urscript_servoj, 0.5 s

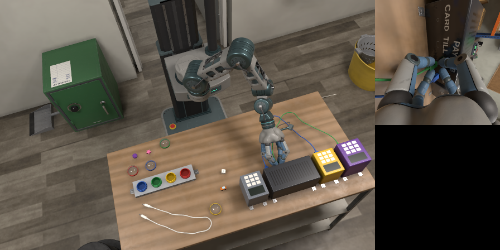R joints -3 -56 39 123 43 -11 101, 636 243 841, 78 -1 -62, 43 -71 56, 20, tips 0 -22 157, 18 0 156, 0 18 156, -22 0 157. Torso joints 555. Base. Camera 1169 -155 2186, -53 4 -84, 26 96 -12
servoj([-0.0475, -0.9696, 0.6883, 2.1398, 0.7516, -0.1919, 1.7610])
rq_move(223)
set_thumb([0.000, -0.022, 0.157])
set_index([0.018, 0.000, 0.156])
set_middle([0.000, 0.018, 0.156])
set_ring([-0.022, 0.000, 0.157])
set_torso([0.555])
set_base([0.000, 0.000, 0.0000])

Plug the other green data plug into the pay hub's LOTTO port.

servoj([-0.0420, -0.9572, 0.6946, 2.1208, 0.7418, -0.1949, 1.7395])
rq_move(230)
set_thumb([0.000, -0.019, 0.155])
set_index([0.016, 0.000, 0.155])
set_middle([0.000, 0.016, 0.155])
set_ring([-0.017, 0.000, 0.154])
set_base([0.000, 0.000, 0.0005])
